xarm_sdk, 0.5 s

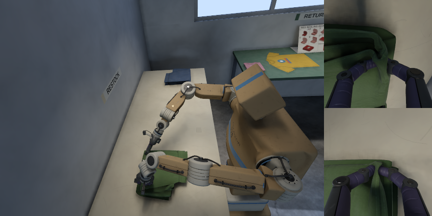R 617 -99 851, 55 27 -79, -4 -94 -35, 0, tips 0 -11 144, 0 6 143. L 610 118 852, 27 -18 -95, 96 0 27, 3, tips 0 13 145, 0 -7 141. Base. Camera 382 604 1790, 10 -77 -63, -99 -3 -11
right.set_servo_cartesian([616.5, -99.2, 850.7, -156.3, -30.2, -14.9])
right.set_gripper_position(3)
right.move_thumb(0.0, -11.4, 144.0)
right.move_index(0.0, 5.6, 142.8)
left.set_servo_cartesian([610.2, 118.1, 851.5, 163.9, 10.0, 87.2])
left.set_gripper_position(20)
left.move_thumb(0.0, 12.9, 144.6)
left.move_index(0.0, -6.7, 141.3)
base.move(0.0, 0.0, 0.0)

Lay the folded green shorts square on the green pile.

right.set_servo_cartesian([626.4, -105.2, 843.3, -156.5, -30.2, -14.9])
right.set_gripper_position(0)
right.move_thumb(0.0, 14.7, 128.3)
right.move_index(0.0, -27.2, 119.9)
left.set_servo_cartesian([622.2, 115.4, 840.0, 163.8, 9.9, 87.1])
left.set_gripper_position(0)
left.move_thumb(0.0, -13.7, 129.2)
left.move_index(0.0, 26.3, 121.3)
base.move(0.0, 0.1, 0.0)
